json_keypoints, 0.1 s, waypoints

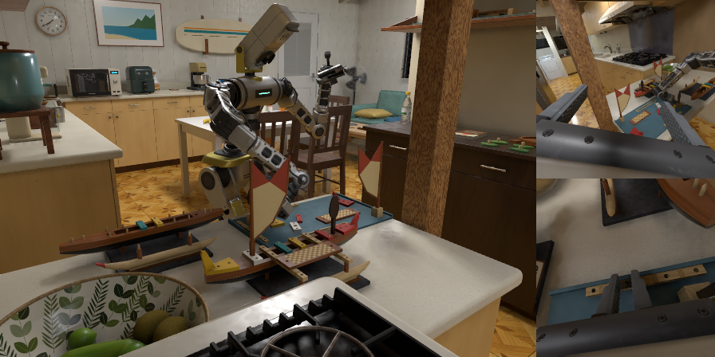R 386 -437 779, -29 -73 -62, -93 37 0, 18. L 311 239 1211, 57 -82 -7, -77 -50 -38, 110. Base. Camera 1042 -1322 1276, -54 79 -29, 82 57 0
{"right": {"points": [421.1, -349.5, 853.5, 403.4, -443.9, 779.0, 368.2, -429.6, 779.0]}, "left": {"points": [242.5, 337.0, 1219.5, 260.2, 205.8, 1186.2, 360.9, 271.2, 1236.1]}, "base": [0.0, 0.0, 0.000]}

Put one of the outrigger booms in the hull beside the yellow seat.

{"right": {"points": [420.3, -348.8, 853.7, 395.3, -440.4, 779.7, 376.7, -433.1, 779.7]}, "left": {"points": [243.1, 336.1, 1219.2, 260.8, 204.9, 1185.9, 361.5, 270.3, 1235.8]}}
